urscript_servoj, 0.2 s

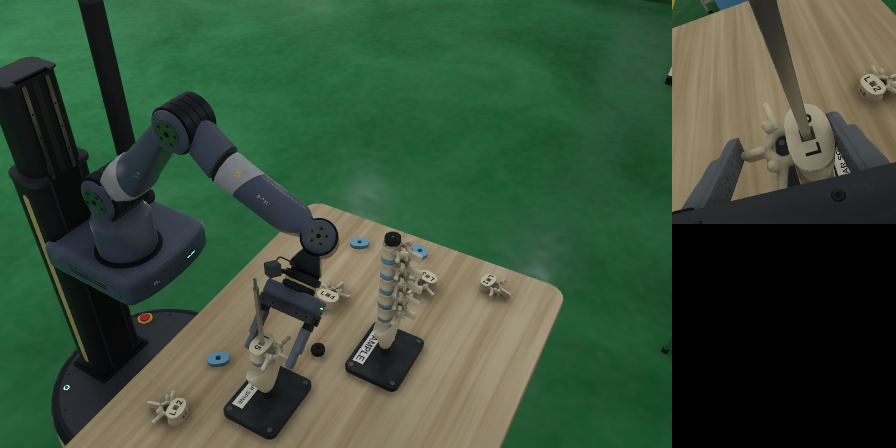R joints 0 50 62 -54 76 -73, 628 -172 159, 2 -79 -62, -100 -2 0, 77. Torso joints 422. Base. Camera 1138 -767 1089, -41 66 -63, 85 53 0
servoj([-0.0052, 0.8812, 1.0756, -0.9467, 1.3191, -1.2692])
rq_move(77)
set_torso([0.422])
set_base([0.000, 0.000, 0.0000])

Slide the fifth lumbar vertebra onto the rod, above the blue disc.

servoj([-0.0022, 0.8832, 1.0661, -0.9357, 1.3289, -1.2785])
rq_move(44)
set_base([0.000, 0.000, 0.0002])
